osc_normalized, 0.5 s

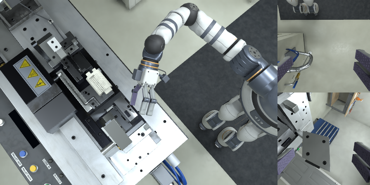R 463 -330 236, 77 54 -35, -2 56 83, 116. L 329 221 219, 0 0 -100, 0 100 0, 120. Camera 564 -190 1206, -14 -19 -97, -77 64 -1

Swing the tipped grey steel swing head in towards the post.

done
